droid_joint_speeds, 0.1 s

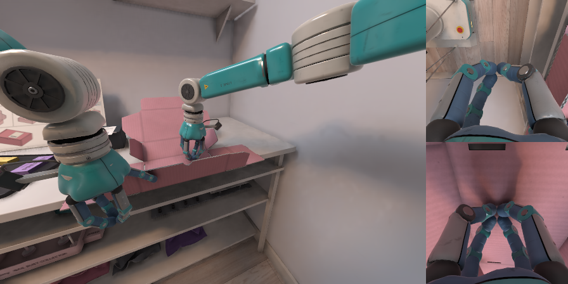R joints 79 25 -82 53 -91 69 87, 593 -123 816, 8 8 -99, -72 69 0, 7, tips 0 -10 123, 10 0 123, 0 10 123, -10 0 123. L joints 98 31 -106 104 -90 55 136, 394 62 834, 4 -4 -100, 70 71 0, 4, tips 0 9 123, 9 0 123, 0 -9 123, -92 0 112. Torso joints 425. Base. Head -21 23. Camera 161 -33 1053, 86 -33 -39, -36 -93 0

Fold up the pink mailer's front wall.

[0.00, -0.03, 0.00, -0.05, 0.00, 0.00, -0.02, 0.91, 0.000, 0.000, 0.000, 0.000, 0.000, 0.000, 0.000, 0.000, 0.000, 0.000, 0.000, 0.000, -0.10, -0.45, 0.14, -1.30, 0.87, 0.83, -1.14, 0.97, 0.000, 0.000, 0.000, 0.000, 0.000, 0.000, 0.000, 0.000, 0.000, 0.015, 0.000, 0.011, 0.000, 0.000, 0.000, 0.00, 0.00, 0.00]
